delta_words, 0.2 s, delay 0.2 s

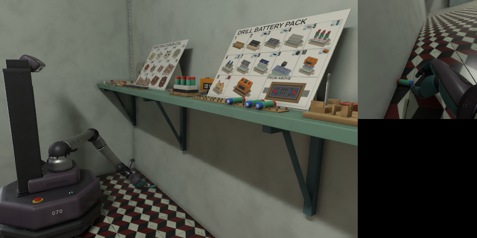R -259 865 1793, 72 64 28, 39 -3 -92, 14, tips 16 26 124, 15 67 126, 6 44 74, -10 40 66, -21 39 60. Base. Camera 907, 0 19 98, 100 0 0

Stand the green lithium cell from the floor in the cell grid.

R right 21 down 26 away 3 tipaway 0 close 1t500500500i500500500m500499500r500500500l501500500 B500500500
